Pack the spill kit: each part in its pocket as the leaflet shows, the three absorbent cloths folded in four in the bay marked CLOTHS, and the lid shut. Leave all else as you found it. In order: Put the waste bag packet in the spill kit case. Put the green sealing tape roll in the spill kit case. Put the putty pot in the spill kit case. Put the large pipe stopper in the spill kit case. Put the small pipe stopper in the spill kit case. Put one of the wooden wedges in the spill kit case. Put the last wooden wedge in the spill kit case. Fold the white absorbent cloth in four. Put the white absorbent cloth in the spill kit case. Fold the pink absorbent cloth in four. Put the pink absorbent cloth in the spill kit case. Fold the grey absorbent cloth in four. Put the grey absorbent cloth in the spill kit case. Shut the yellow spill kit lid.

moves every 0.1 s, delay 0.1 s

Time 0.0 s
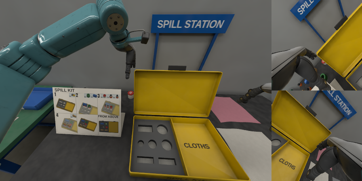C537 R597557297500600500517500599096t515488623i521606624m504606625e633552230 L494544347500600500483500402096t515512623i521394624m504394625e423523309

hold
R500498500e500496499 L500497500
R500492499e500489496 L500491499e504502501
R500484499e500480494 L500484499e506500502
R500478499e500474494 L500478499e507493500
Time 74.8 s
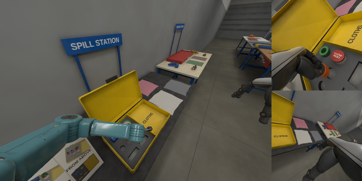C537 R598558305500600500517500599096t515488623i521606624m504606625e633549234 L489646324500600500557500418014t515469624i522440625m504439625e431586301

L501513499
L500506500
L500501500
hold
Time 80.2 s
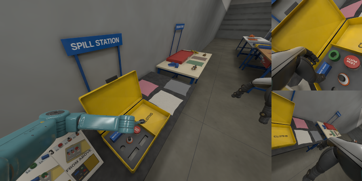C537 R598558305500600500517500599096t515488623i521606624m504606625e633549234 L477631328500600500557500418046t515483624i521423625m504423625e421580302

L467463509e467466502
L468462508e468454504
L468462507e468452500
L468462506499500500500e469460493
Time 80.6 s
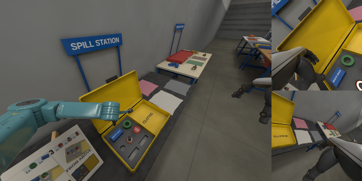C537 R598558305500600500517500599096t515488623i521606624m504606625e634549234 L463615331500600501556500417046t515483624i521423625m504423625e406566302

L469461505e470470487
L469460504e471477483
L470459503e474478482
L470460502500501501500e477479481
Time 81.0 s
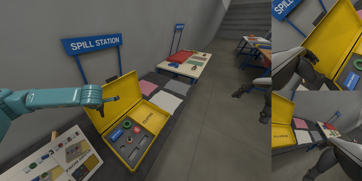C537 R598558305500600500517500599096t515488623i521606624m504606625e634549234 L450598333501600500556500417046t515483624i521423625m504423625e393552297

L470460501e477481479
L469460500500500500500e478484477
L465465499499498500500e478485474
L460472497499496500500
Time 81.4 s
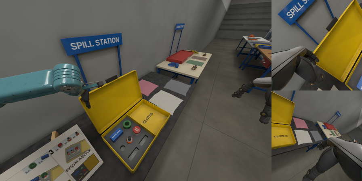C537 R598557305500600500517500599096t515488623i521606624m504606625e633549234 L436580333501600500555500417046t515483624i521423625m504423625e383543288

L455484494500493500500
L452497492500491500500
L453509492500489501500
L455518491500488501500
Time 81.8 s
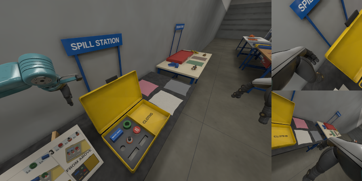C537 R598558305500600500517500599096t515488623i521606624m504606625e634549234 L417576331501600500564499423046t515483624i521423625m504423625e374541274

L458525490500488500500
L459527490500488500500
L459528490500487500500
L459528490500487501500
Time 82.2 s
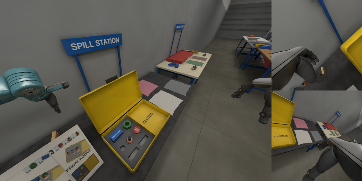C537 R598558305500600500517500599096t515488623i521606624m504606625e634549234 L399586327501600500577499436046t515483624i521423625m504423625e368542259

L459528489500488501500
L459528489500488500500
L459528490501487500500
L460528490501487500500
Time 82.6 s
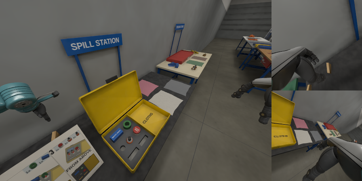C537 R598558305500600500517500599096t515488623i521606624m504606625e634549234 L381598322501600500587499451046t515483624i521423625m504423625e366540248

L460528490500488500500
L459527489500488501500e499502491
L459527488500488501500
L460526487500489500500
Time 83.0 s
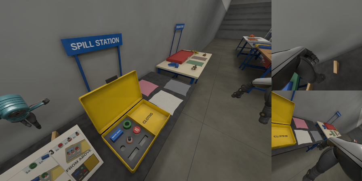C537 R598558305500600500517500599096t515488623i521606624m504606625e633549234 L364610317500600500595500468046t515483624i521423625m504423625e365539243

L459526485500489500500
L459525483500490500500
L460524481501491501500
L461523480500491501500
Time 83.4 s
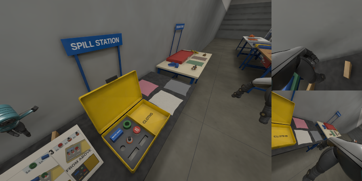C537 R598558305500600500517500599096t515488623i521606624m504606625e633549234 L346621311501600500599499483046t515483624i521423625m504423625e365539242

L461522478500491500500
L461521477500492500500
L461520475500493501500
L461520475500494501500
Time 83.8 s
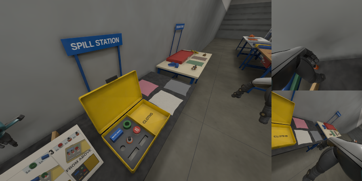C537 R598558305500600500517500599096t515488623i521606624m504606625e633549234 L329631301501600500600499496046t515483624i521423625m504423625e365540242

L462520475501493500500
L462520474500493500500
L462520474500493501500
L463519475500494501500
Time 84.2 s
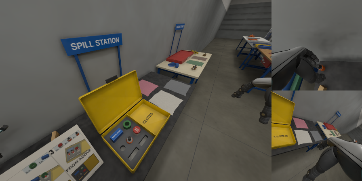C537 R598558305500600500517500599096t515488623i521606624m504606625e633549234 L313640290501600500600499506046t515483624i521423625m504423625e366541245

L468516479500495500500
L474512484500496500500
L483508489500497501500
L490505493500498501500
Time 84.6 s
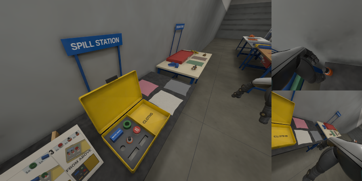C537 R598558305500600500517500599096t515488623i521606624m504606625e634549234 L300646282501600500599499513046t515483624i521423625m504423625e367547253

L495502497
hold
hold
hold
L500503500
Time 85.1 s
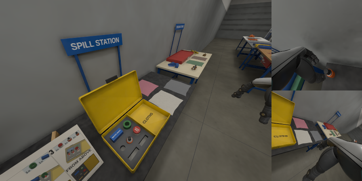C537 R598558305500600500517500599096t515488623i521606624m504606625e633549234 L298647281500600500599500514046t515483624i521423625m504423625e367549255

L500507500
L499512501
L499518501
L500523501
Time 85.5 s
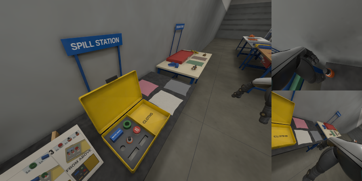C537 R598558305500600500517500599096t515488623i521606624m504606625e633549234 L298650281501600500599499514046t515483624i521423625m504423625e368552257

L500525501e509530510
L499522501500500501500
L499517500
L499512501
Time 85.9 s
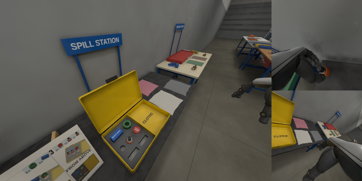C537 R598558305500600500517500599096t515488623i521606624m504606625e633549234 L298659281500600500599500514046t515483624i521423625m504423625e372563262

L500508500
hold
hold
hold
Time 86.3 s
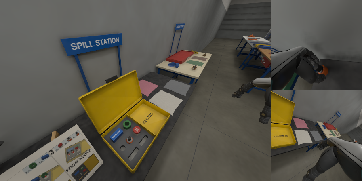C537 R598558305500600500517500599096t515488623i521606624m504606625e633549234 L298663281500600500599500514046t515483624i521423625m504423625e374569262

hold
Lt500496500i500502500m500503500
Lt500494500i500505500m500505500
Lm500505500
Lt500496500i500505500m500505500
Lt500496500i500504500m500505500
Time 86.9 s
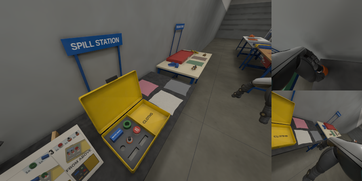C537 R598558305500600500517500599096t515488623i521606624m504606625e633549234 L298663281500600500599500514036t515478624i521427625m504427625e374569262

Lt500496500i500505500m500505500
Lt500496500i500504500m500505500
Lt500496500i500504500m500505500
Lt500496500i500505500m500505500
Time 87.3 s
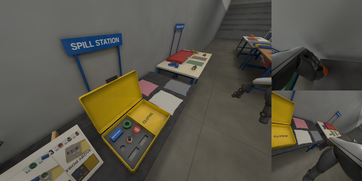C537 R598558305500600500517500599096t515488623i521606624m504606625e633549234 L298663281500600500599500514026t515474624i521432625m504433625e374569262

Lt500496500m500505500
Lt500496500i500505500m500505500
Lt500498500i500505500m500506500
Lt500501500i500505500m500500499
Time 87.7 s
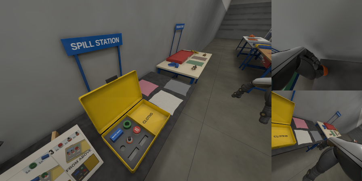C537 R598558305500600500517500599096t515488623i521606624m504606625e633549234 L298663281500600500599500514017t515470625i521437625m504439626e374568262

Lt500495499i500501500m501502499
Lt501489497i500503498m501502498
Lt501485496i500505498m500504499
Lt501490497i500504498
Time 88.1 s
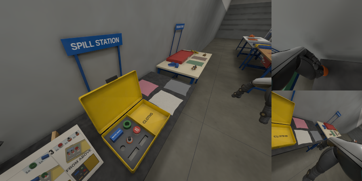C537 R598558305500600500517500599096t515488623i521606624m504606625e633549234 L298663281500600500599500514016t515470625i521439626m504439625e374568262

Li500505498
hold
hold
L499495501
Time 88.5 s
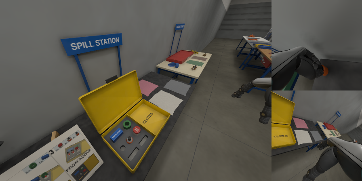C537 R598558305500600500517500599096t515488623i521606624m504606625e633549234 L298663281500600500599500514014t516469624i521439625m504440626e374568262

L500488502t500490497i499506498m501505498
L502476502
L506467502
L513461506499501499500t500489497
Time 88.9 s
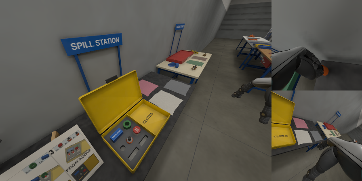C537 R598558305500600500517500599096t515488623i521606624m504606625e634549234 L298658282500600500599500514014t516469624i521439625m504440626e371561262

L521460513500503499500t500487497i500507498
L527463519500505500500m500506498
L532468523500506500500t501487496
L535472526500506499500
